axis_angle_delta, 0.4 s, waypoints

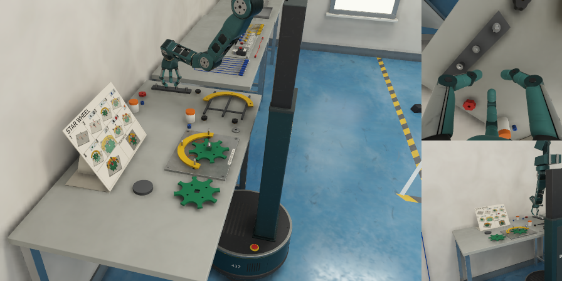R 510 -242 79, -2 -1 -100, -32 95 0, 41, tips 0 -29 152, 25 14 153, -25 14 153. Base. Camera -169 1663 1053, 19 -81 -56, -97 -24 2

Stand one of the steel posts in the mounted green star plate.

position: -0.7 -6.1 -0.8; rotation: 0.03 -0.14 -0.99 7.9; gripper: 4.1; index: 0.0 0.0 0.0; middle: 0.0 0.0 0.0
base: 0.0 0.0 0.0
